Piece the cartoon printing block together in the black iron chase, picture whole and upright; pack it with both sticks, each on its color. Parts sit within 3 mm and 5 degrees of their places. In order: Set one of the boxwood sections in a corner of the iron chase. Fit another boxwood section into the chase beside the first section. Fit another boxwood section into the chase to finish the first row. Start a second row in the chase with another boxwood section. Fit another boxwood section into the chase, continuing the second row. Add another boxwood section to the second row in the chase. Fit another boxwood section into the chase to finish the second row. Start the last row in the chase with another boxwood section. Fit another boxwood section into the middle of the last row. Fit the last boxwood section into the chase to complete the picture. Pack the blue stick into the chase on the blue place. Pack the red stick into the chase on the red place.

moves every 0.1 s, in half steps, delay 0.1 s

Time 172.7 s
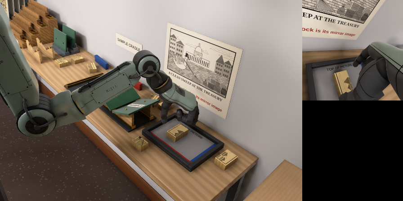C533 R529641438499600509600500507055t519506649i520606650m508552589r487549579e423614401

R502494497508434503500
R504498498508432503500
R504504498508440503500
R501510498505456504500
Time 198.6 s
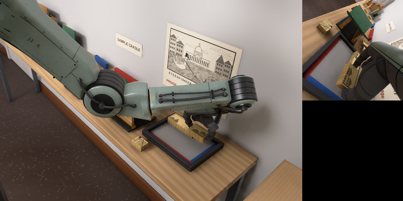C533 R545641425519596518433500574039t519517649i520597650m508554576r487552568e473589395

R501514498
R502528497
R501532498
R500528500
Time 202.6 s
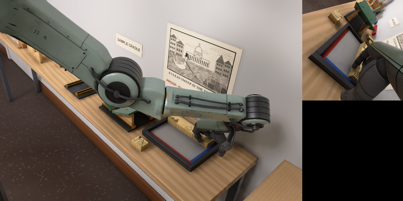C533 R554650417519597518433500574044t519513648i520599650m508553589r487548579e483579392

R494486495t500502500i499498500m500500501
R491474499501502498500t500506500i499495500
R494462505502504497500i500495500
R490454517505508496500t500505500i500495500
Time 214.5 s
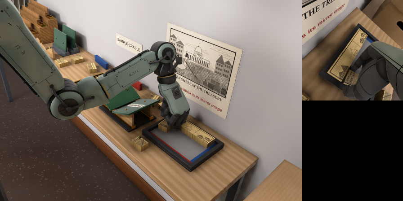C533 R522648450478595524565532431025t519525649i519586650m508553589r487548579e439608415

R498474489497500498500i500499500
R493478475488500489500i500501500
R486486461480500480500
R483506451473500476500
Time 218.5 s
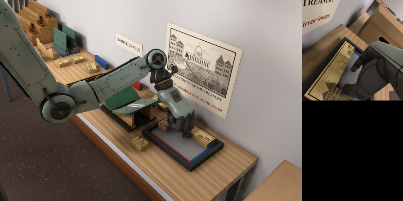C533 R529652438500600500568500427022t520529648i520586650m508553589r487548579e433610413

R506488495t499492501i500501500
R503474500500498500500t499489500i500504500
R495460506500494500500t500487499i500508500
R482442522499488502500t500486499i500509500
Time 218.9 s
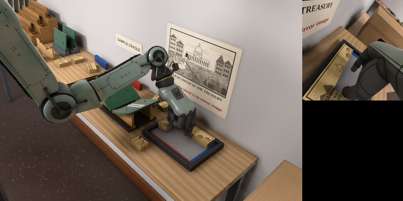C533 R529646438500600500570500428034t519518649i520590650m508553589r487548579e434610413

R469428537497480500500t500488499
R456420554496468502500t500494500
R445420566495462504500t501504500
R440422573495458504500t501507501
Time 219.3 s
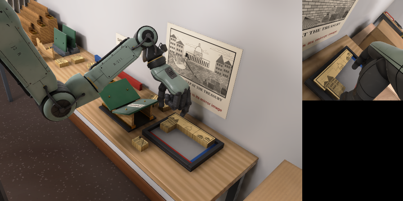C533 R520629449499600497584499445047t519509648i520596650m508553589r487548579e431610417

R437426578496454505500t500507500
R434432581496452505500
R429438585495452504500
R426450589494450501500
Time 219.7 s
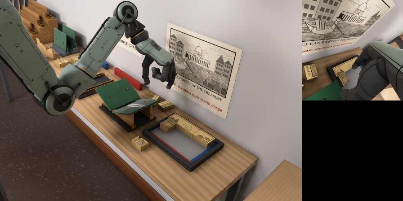C533 R505614466499600493598499478040t519516648i520596650m508553589r487548579e429609423

R425462591494446501500
R422476594495444504500
R420486598495444504500
R419494599494444501500
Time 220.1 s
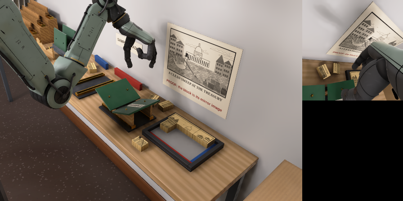C533 R488608487502599488598500519040t519516648i520596650m508553589r487548579e425608429

R419498599496444499500
R417500598497442498500
R417502598497442498500
R417502598497444498500
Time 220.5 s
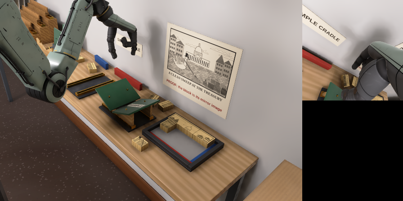C533 R471608508510598486581500558040t519516648i520596650m508553589r487548579e419607434

R417502598497444498500
R416502597497442498500
R417500595498442496500
R418500596501442496500
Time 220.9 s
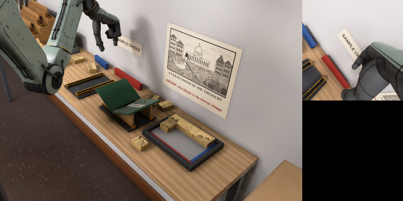C533 R453608529519597488549501587040t519516648i520596650m508553589r487548579e415604442

R418504596500442497500
R419510595500444497500
R419518595501444496500
R420530590504446495500
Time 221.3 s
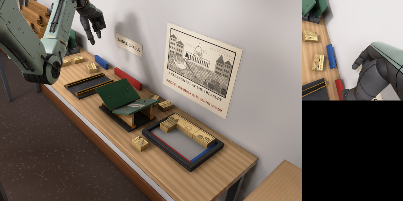C533 R435610550526596496509502600040t519516648i520596650m508553589r487548579e412600450

R423542587504448495500
R426554585502448497500
R432564581504450498500
R436570575504454498500
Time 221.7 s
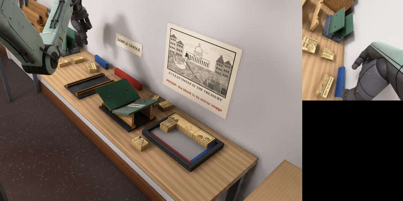C533 R419621569529595507470502596040t519516648i520596650m508553589r487548579e409595457

R440570570504458498500
R447568560506462499500
R455566552506466499500
R463562545506472499500
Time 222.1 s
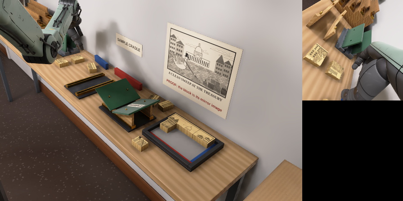C533 R407636583528594517444502583040t519516648i520596650m508553589r487548579e408588465

R473552535504480501500
R483538520503488500500
hold
R500504500
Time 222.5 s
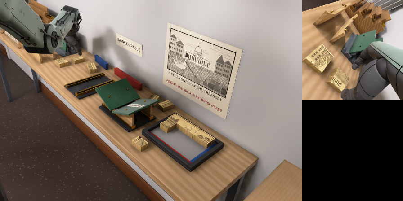C533 R403644588527594521436501577040t519516648i520596650m508553589r487548579e407584470

hold
hold
R502518501
R502534501
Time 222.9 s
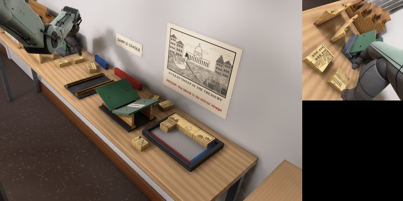C533 R403645588527594522436500577040t519516648i520596650m508553589r487548579e407584470

R502540501
R500538500
R501530498
R500520500t500501500i500498500
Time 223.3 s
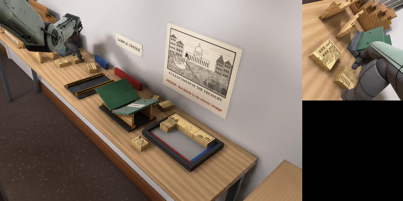C533 R403653588527594521436501577040t519516648i520596650m508553589r487548579e407582471

R500512500t500504500i500495500
hold
R500502500t500504500i500495500
Rt500504500i500495500
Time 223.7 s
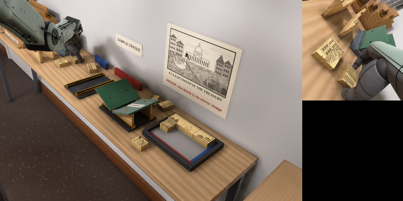C533 R403655588527594522436500577034t519519648i520592650m508553589r487548579e407582471

Ri500495500
Rt501503500i500495500
Rt501499500i499500500
Rt500503500i500497500
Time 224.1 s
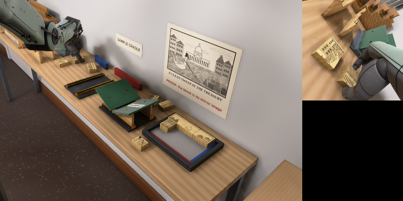C533 R403655588527594522436500577030t520521648i520588650m508553589r487548579e407582472

Rt500507499i501493499m500500497r500501497
Rt500510499i501490498m500499496r500500496
R500496500
R502480497t500511499i501489498m500500496r500500497
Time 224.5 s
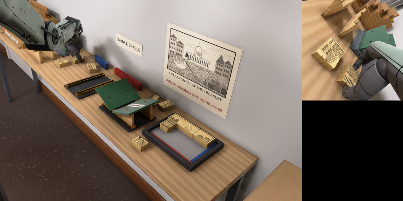C533 R403655588527594522436500577028t519522648i520586650m508552586r487548576e407582471

R505462494m500500496r500500497
R514452481501500498500m500500496r500500497
R522448469502500497500m500500496r500501497
R531448461504502495500m500500496r500501497
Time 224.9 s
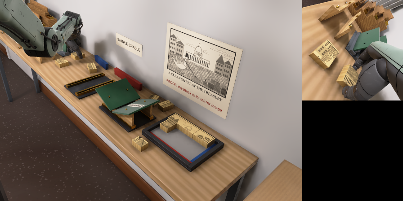C533 R406645584528593523436500577027t519523649i519586650m508552581r487549572e408588465

R538450454505502494500
R544456446505502494500m500501497r500501497
R547456438505504494500
R556454429506504492500
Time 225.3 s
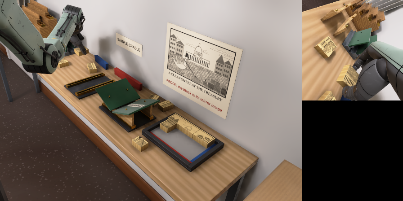C533 R415635573532591527438499578028t519523649i519586650m508553577r486550569e410598453

R562454421505504489500m500501498r500502498
R569458411507504487500
R573462405508504486500
R578470401508504486500
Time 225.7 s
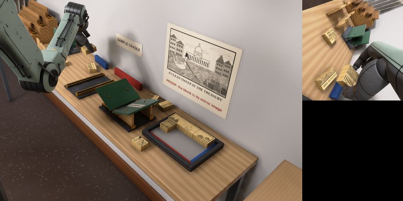C533 R430625554540586532439499580028t519523649i519586650m508554575r486552567e413607437

R580480400507504487500
R581490398507504487500
R580496400505506489500
R581500398505506489500
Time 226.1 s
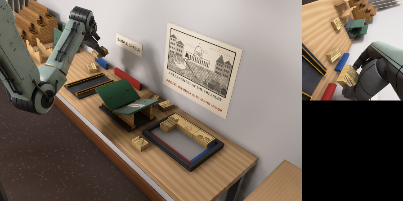C533 R448621532548580535442499581028t519523649i519586650m508554575r486552567e413613419

R581502398504504491500
R582502396503504492500
R582502399502506494500
R582502399
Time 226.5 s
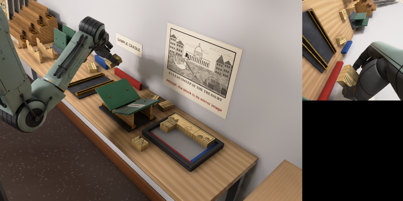C533 R465621510553576537444499583028t519523649i519586650m508554575r486552567e411615404

R582502399498506499500
R581502401497506500500
R580502402496506502500
R580500402495506504500
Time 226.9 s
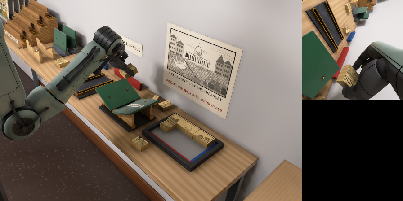C533 R483621488554577535446499584028t519523649i519586650m508554575r486552567e410616400

R582502404494506505500
R583506405491504509500
R583512402490504510500
R584518400491506513500
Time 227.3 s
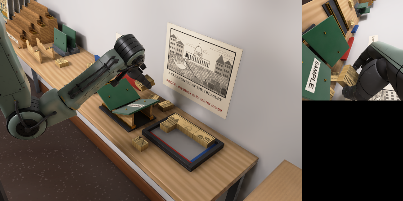C533 R500623466550581530449500586028t519523649i519586650m508554575r486552567e419615401

R584528400489506515500
R582538404489506515500
R582544406489506515500
R578550408489504515500
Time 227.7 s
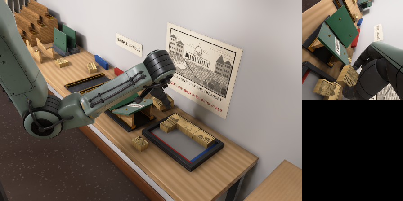C533 R517631445541588524452499588028t519523649i519586650m508554575r486552567e434611398

R576554412488504516500
R566558422489504515500
R554560435492504511500
R536554457
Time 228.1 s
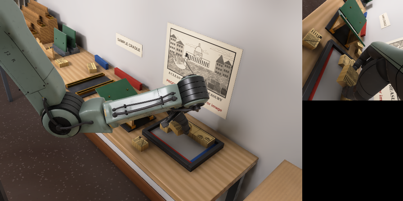C533 R531644428532593517454499589028t519523649i519586650m508554575r486552567e447606394

R519544477496502502500
R507534490
R502524497
R500516500
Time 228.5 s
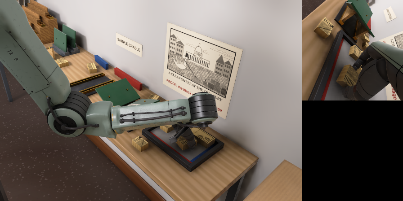C533 R534652424530594516454500589028t519523649i519586650m508554575r486552567e449605393

R500508500t499509499i501492499
R500504500t500503500i501497500
Rt500499500i500501500
hold
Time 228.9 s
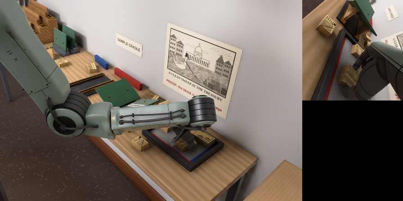C533 R534653424531594516454500589030t518522649i520588650m508554575r486552567e449605394

Rt501499500
Rt501499500i500501500
Rt500497500i500502500
Rt500495500i500505500
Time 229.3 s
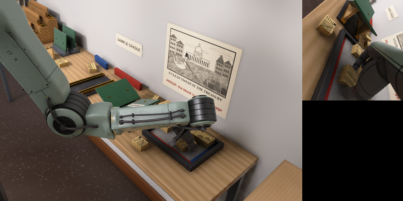C533 R534653424531594516454500589032t519520649i519589650m508554575r486552567e449605394

Rt500497500m500499502r500499502
Rt500499500m500499507r500498506
Rt500501500
Rm500500507r500499506
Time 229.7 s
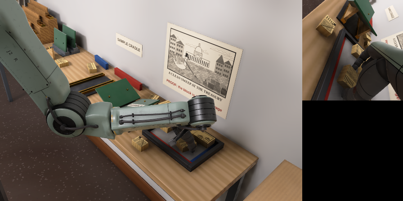C533 R534653424531594516454500589036t519517649i519593650m508553581r487550572e449605394

Rm500500507r500499506
Rm500500507r500499506
hold
Rr500499502
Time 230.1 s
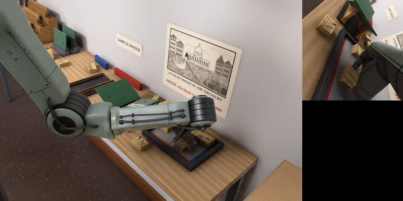C533 R534653424531594516454500589036t519518649i519593650m508553589r487549579e449605394

hold
R500498500
R500494500
R500488500t500499500i500502500
R500478500500504500500t500498500i500503500
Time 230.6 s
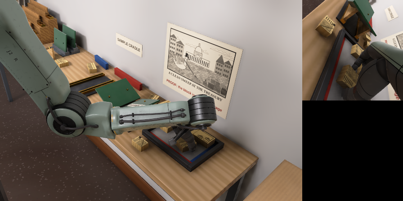C533 R534652424531594516454500589036t519518649i519594650m508553589r487548579e449605394

R499468502499508502500i500503500
R499464502498524503500
R500468503499542504500
R499478504500560507500
